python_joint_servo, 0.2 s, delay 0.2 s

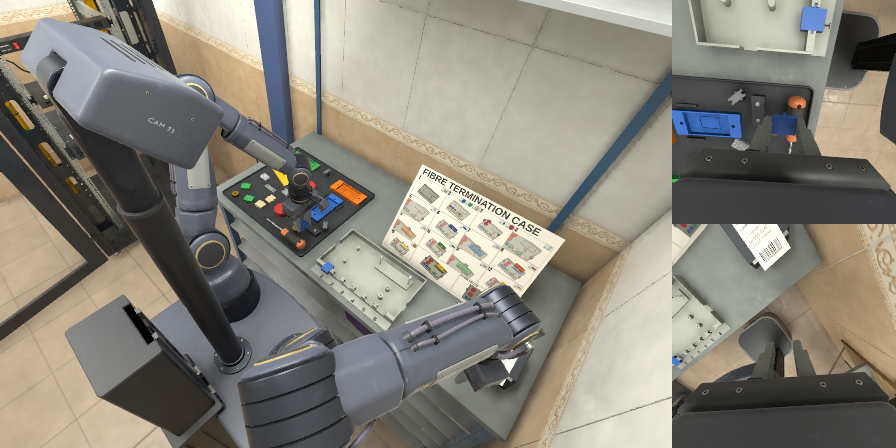R joints 12 -18 -13 115 -23 75 9, 241 -399 251, 0 0 -100, -50 -86 0, 26. L joints -2 22 7 122 -33 45 -54, 365 180 95, -1 1 -100, -100 -2 1, 33. Torso joints 574. Base. Camera -74 -364 902, 48 44 -76, 69 -72 2
right.servo_j([0.216, -0.313, -0.233, 1.999, -0.401, 1.308, 0.161])
right.gripper.move(0.026)
left.servo_j([-0.038, 0.384, 0.131, 2.133, -0.583, 0.783, -0.943])
left.gripper.move(0.033)
torso.move(0.574)
base.move(0.000, 0.000, 0.000)

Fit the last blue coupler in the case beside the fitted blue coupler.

left.servo_j([-0.290, 0.513, 0.183, 2.100, -0.582, 0.798, -0.621])
left.gripper.move(0.023)
